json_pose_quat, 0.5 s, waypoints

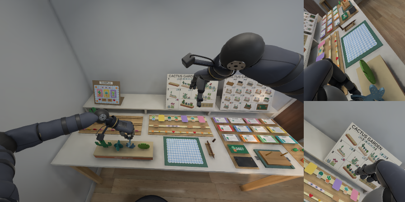R 487 -149 467, 0 0 -100, 100 0 0, 96, tips 15 -12 123, 21 106 124, 4 106 125, -13 107 122, -28 104 102. L 439 167 152, -1 -5 -100, -13 99 -5, 0, tips 15 -38 124, 16 -53 125, 7 -45 65, -10 -41 58, -21 -41 52. Base. Head 5 41. Camera 135 7 728, 75 6 -66, 8 -100 0
{"right": {"position": [0.487, -0.149, 0.467], "rotation": [0.000, -0.707, -0.707, 0.000], "gripper": 0.096, "thumb": [0.015, -0.012, 0.123], "index": [0.021, 0.106, 0.124], "middle": [0.004, 0.106, 0.125], "ring": [-0.013, 0.107, 0.122], "little": [-0.028, 0.104, 0.102]}, "left": {"position": [0.439, 0.167, 0.152], "rotation": [0.005, 0.064, -0.998, 0.026], "gripper": 0.000, "thumb": [0.015, -0.038, 0.124], "index": [0.016, -0.053, 0.125], "middle": [0.007, -0.045, 0.065], "ring": [-0.010, -0.041, 0.058], "little": [-0.021, -0.041, 0.052]}, "base": [0.000, 0.000, 0.000], "head": [0.080, 0.719]}

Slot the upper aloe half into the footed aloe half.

{"left": {"position": [0.437, 0.166, 0.143], "rotation": [0.005, 0.065, -0.998, 0.026], "thumb": [0.015, -0.044, 0.122], "index": [0.018, -0.046, 0.124], "ring": [-0.010, -0.042, 0.057]}, "head": [0.082, 0.721]}
